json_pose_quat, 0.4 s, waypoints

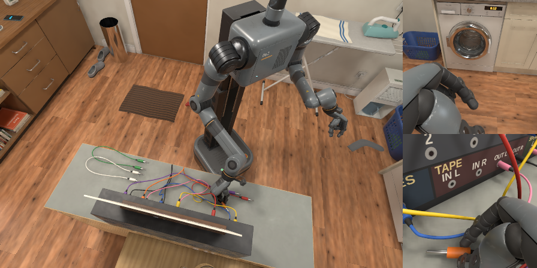R 445 -415 15, 51 0 -86, -23 -96 -13, 1, tips 17 34 124, 24 58 125, 6 44 67, -13 40 59. L 481 240 167, 48 -30 -82, -35 -93 14, 12, tips 17 -27 123, 25 -66 125, 6 -44 75, -13 -40 67. Base. Camera 594 -684 1076, -43 31 -85, 52 85 5
{"right": {"position": [0.445, -0.415, 0.015], "rotation": [0.033, -0.955, 0.128, -0.264], "gripper": 0.001, "thumb": [0.017, 0.034, 0.124], "index": [0.024, 0.058, 0.125], "middle": [0.006, 0.044, 0.067], "ring": [-0.013, 0.040, 0.059]}, "left": {"position": [0.481, 0.240, 0.167], "rotation": [0.118, 0.943, -0.150, 0.271], "gripper": 0.012, "thumb": [0.017, -0.027, 0.123], "index": [0.025, -0.066, 0.125], "middle": [0.006, -0.044, 0.075], "ring": [-0.013, -0.040, 0.067]}, "base": [0.000, 0.000, 0.000]}

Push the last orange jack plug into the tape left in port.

{"right": {"position": [0.444, -0.416, 0.015], "rotation": [0.032, -0.956, 0.129, -0.263], "thumb": [0.019, 0.052, 0.118], "index": [0.023, 0.042, 0.119], "middle": [0.006, 0.045, 0.063], "ring": [-0.013, 0.041, 0.057]}, "left": {"position": [0.482, 0.238, 0.167], "thumb": [0.017, -0.026, 0.123], "middle": [0.006, -0.044, 0.074]}}
